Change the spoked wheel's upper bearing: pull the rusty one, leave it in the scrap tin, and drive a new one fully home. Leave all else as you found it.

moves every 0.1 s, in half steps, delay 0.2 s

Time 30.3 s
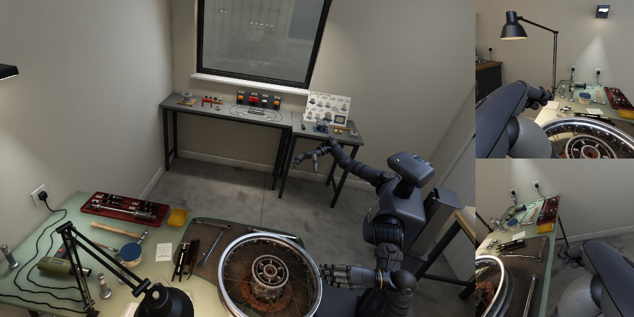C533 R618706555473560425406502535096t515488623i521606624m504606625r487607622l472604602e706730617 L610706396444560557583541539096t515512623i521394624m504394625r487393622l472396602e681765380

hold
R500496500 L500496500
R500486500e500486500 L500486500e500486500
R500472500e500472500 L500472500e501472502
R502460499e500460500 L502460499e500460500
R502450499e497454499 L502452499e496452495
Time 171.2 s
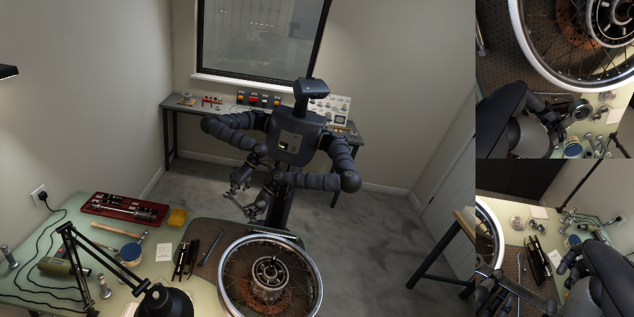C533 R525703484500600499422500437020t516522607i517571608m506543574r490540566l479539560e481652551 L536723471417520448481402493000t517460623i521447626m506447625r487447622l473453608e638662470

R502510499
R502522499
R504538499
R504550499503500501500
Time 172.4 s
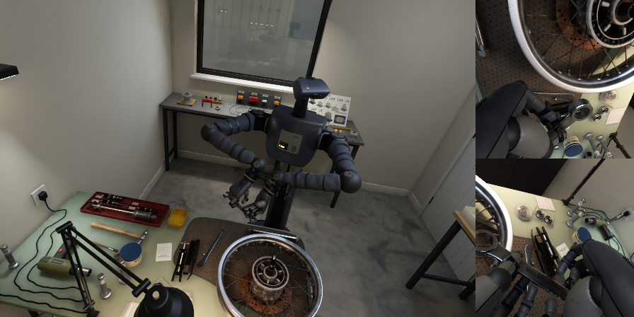C533 R526723484500600501422500437020t516522607i517571608m506543574r490540566l479539560e482662548 L536723471417520448481402493000t517460623i521447626m506447625r487447622l473453608e638662470

hold
hold
Rt501504500i501495500
Rt501505500
Ri501495500
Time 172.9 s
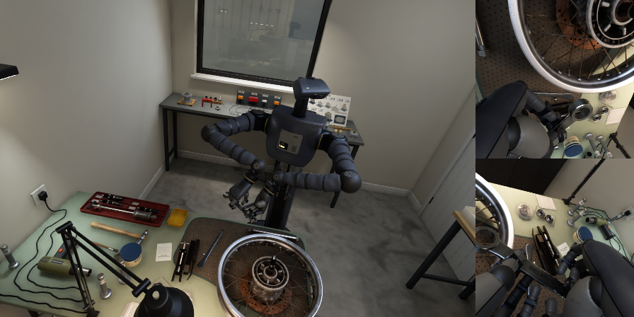C533 R526725484500600501422500437020t516522607i517571608m506543574r490540566l479539560e482663548 L536723471417520448481402493000t517460623i521447626m506447625r487447622l473453608e638662470

Ri500495500
Ri500495500
Rt500502500i500495500 Lt504457472i497531483
Rt500503500i501494500
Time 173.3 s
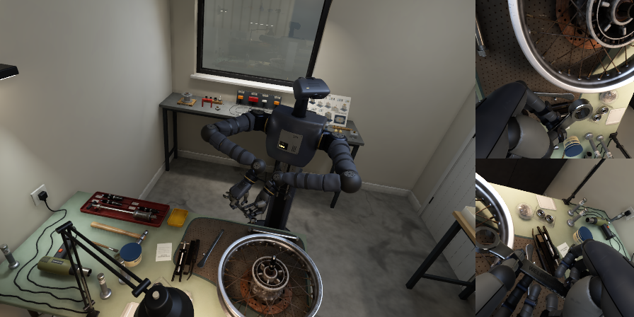C533 R526724484500600501422500437013t517527607i518566608m506543574r490540566l479539560e482663548 L536723471417520448481402493000t517460623i521447626m506447625r487447622l473453608e638662470

Rt500504500i500499500
Rt500504500i500500499
Rt500501499i500497498
Rt501503498i502492497m500500498r500501498l500500498
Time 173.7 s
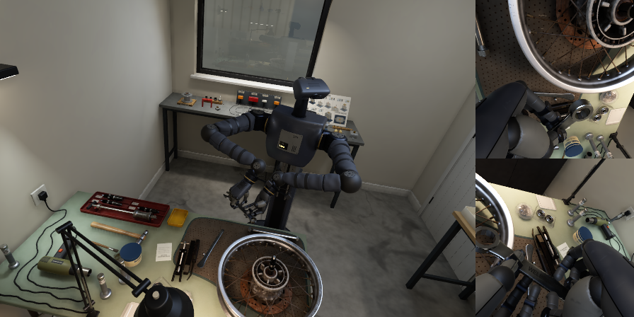C533 R526724484500600501422500437008t517530607i518561609m506543574r490540566l479539560e482663548 L537723471417520448481402493000t517460623i521447626m506447625r487447622l473453608e638662470

Rt501506496i502489495m500500497r500500497l501500497
Rt501508496i502490495m500500497
Rt501509496i502489495m500500497r500500497l501501497
Rm500500497r500500497
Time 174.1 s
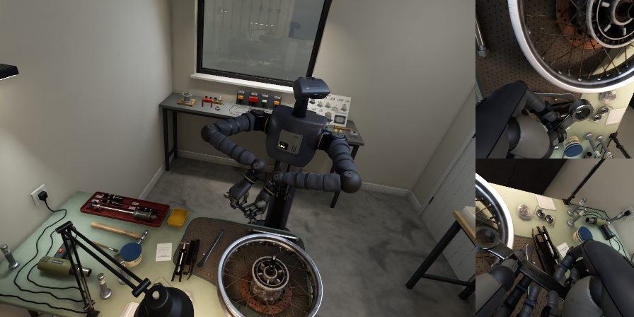C533 R526724484500600501422500437006t518531606i518561608m506543572r490541564l478539558e482663548 L537723471417520448481402493000t517460623i521447626m506447625r487447622l473453608e638662470

Rm500500497l501500498
Rt500508496m500500497r500500497l500500498 L501498502
hold
Rm500500497r500501497l500500498
L498500501500500500500t502466482i498524489m499510495r501505498
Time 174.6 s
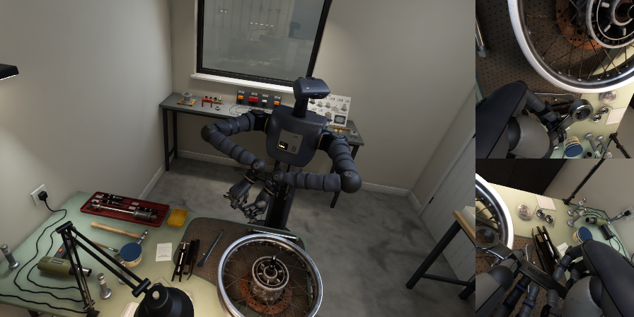C533 R526724484500600501422500437006t518531607i519561609m506543568r490540561l479540555e482663548 L537723471417520448481402493000t517460623i521447626m506447625r487447622l473453608e638662470

Rm500500497l500501498 Lt500487495i499508497m500503498r500502499
Rm500501498r500501498 Lt500501500i500499500m500499500r500499500l500499500
L501498502t500502500i500498500m501498500r500498500l500498500
Lt500503500i500497500m501497500r500497500l499496500
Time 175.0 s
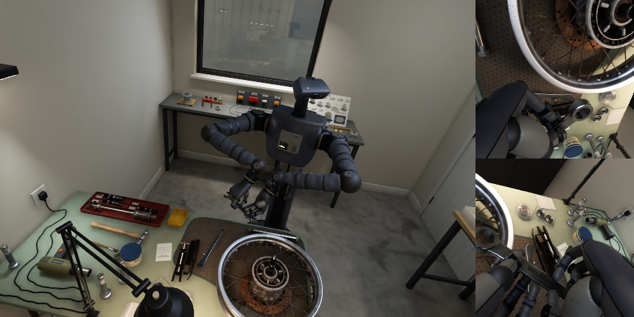C533 R526724484500600501422500437006t518531607i519561609m506543565r490541558l479540552e482663548 L537723471417520448480402493000t517461623i521446627m505446625r487447622l473453608e637662470

Rm500501499r499502499l500501499 Lt500503500i500497500m501496500r500496500l499495500
L500500500t499512500i500483499m500488500r501490499l500486501
Lt499512501i500485499m499486500r501490499l499480501
Lt498510501i500490499m498490500r500489500l500483501
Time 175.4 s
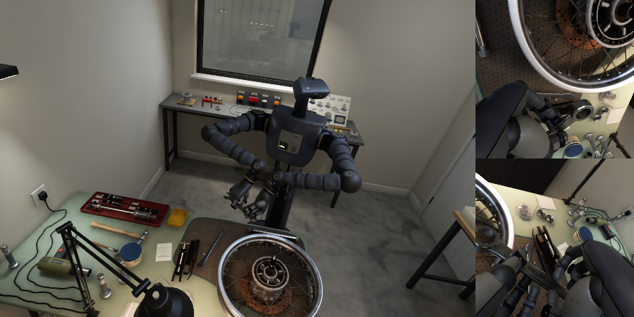C533 R526725484500600501422500437006t518531607i519561609m506545563r490542556l478541551e482663548 L537723471417520448481402493007t517464623i521443627m506443625r487443622l473449608e638662470

hold
Ll501496500
hold
Ri501488492
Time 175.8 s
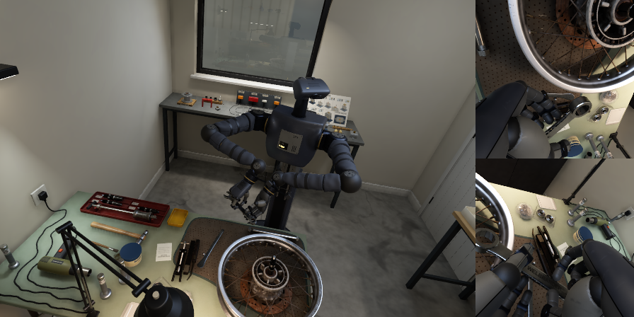C533 R526725484500600501422500437006t518532606i519561610m506545563r490543555l478542551e482663548 L536723471417520448481402493031t515476624i521429626m505430625r487431621l472430609e638662470

L505498503l500499500
L511498507
L516496511
L524494515
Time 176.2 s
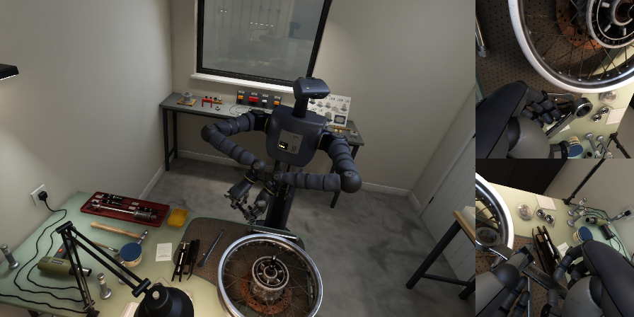C533 R526725484500600501422500437006t518532606i519561609m506545563r490543555l478542551e482663548 L537723471417520448481402493032t515477624i521429626m504430625r487430622l473428609e638662470

L532490515
L540488512
L546484498
R499500503 L548482480
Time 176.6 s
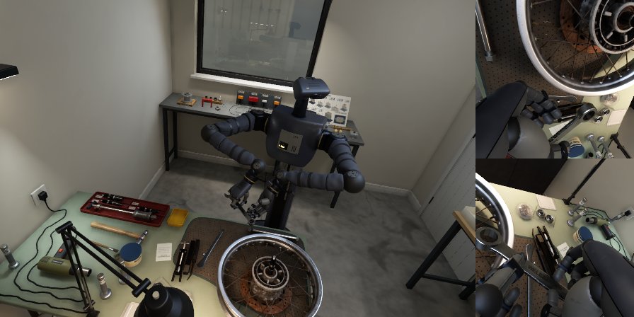C533 R526725484500600501422500437006t518532606i518561609m506545563r490543555l478542551e482663548 L542721474417520448481402493032t515477624i521429626m504430625r487430622l473428609e642662469

R496506506500496500500 L553478462
R489514512500492500500 L554476448
R478526522500486500500 L549478446
R468538532500480500500 L539480453
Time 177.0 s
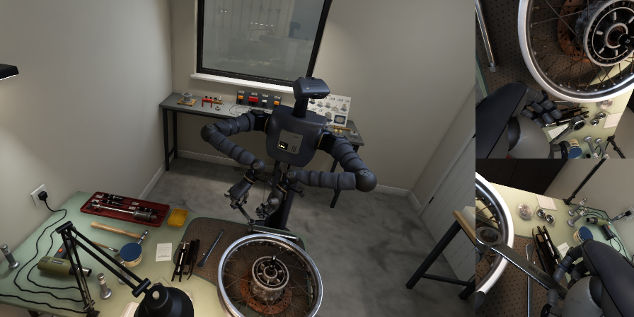C533 R526725484500600501423500436006t518532606i518561609m506545563r490543555l478542551e481663549 L553717470417520448481402493032t515477624i521429626m504430625r487430622l473428609e655658470

R458550539500474500500 L527484466
R451558544499470498500e457516575 L516490478
R450560546499470498500e461510578
R452558547500470500500 L501500497
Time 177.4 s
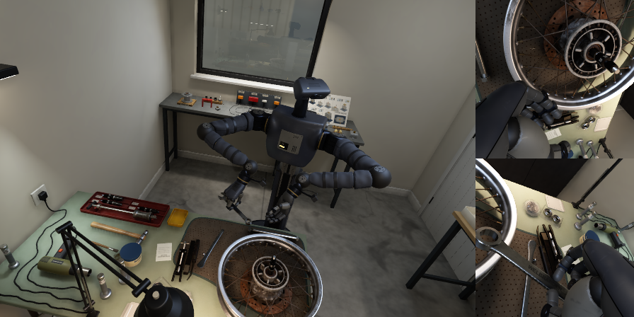C533 R519734490500600501433500425006t518532606i518561609m506545563r490543555l478542551e474666559 L562713460417520448481402493032t515477624i521429626m504430625r487430622l473428609e668654472

R454558547500470500500
R452558545500470500500
R452558545498470501500
R452558545498472501500
